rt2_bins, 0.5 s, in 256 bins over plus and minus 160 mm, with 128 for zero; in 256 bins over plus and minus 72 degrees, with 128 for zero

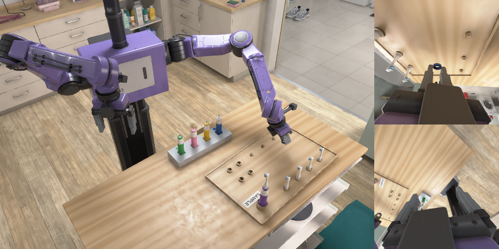R 475 -159 366, 0 0 -100, -57 -82 0, 94. L 569 495 82, 8 43 -90, -99 14 -2, 20. Base. Camera 1244 -270 1004, -69 32 -65, 46 89 -5

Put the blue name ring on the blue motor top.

0 128 128 128 128 128 128 0 60 70 164 128 128 160 254 128 128 128
